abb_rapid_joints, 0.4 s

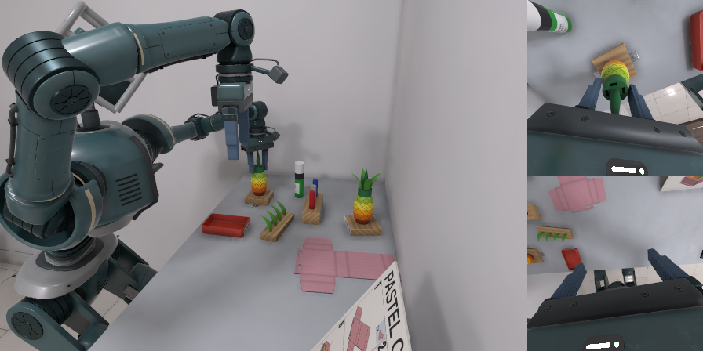R joints 147 24 -115 85 -40 98 -126, 403 -107 358, 0 0 -100, 0 -100 0, 110. L joints 54 80 -38 113 91 -107 -19, 368 404 126, 0 0 -100, -76 -65 0, 47. Torso joints 255. Base. Camera 527 -745 535, -11 93 -35, 99 11 -3
T_ROB_R: MoveAbsJ [146.7,23.7,-114.6,85.2,-40.2,98.1,-126.4], vmax, fine, tool0;
T_ROB_R: g_MoveTo 110.0;
T_ROB_L: MoveAbsJ [53.8,80.1,-37.7,113.3,91.0,-107.5,-18.5], vmax, fine, tool0;
T_ROB_L: g_MoveTo 46.7;
Set_torso [254.9];
Set_base [0.0,0.0,0.0];

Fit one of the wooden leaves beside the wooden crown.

T_ROB_L: MoveAbsJ [54.6,79.7,-37.3,113.1,91.3,-108.7,-18.4], vmax, fine, tool0;
T_ROB_L: g_MoveTo 52.7;
Set_base [-0.1,0.0,0.0];
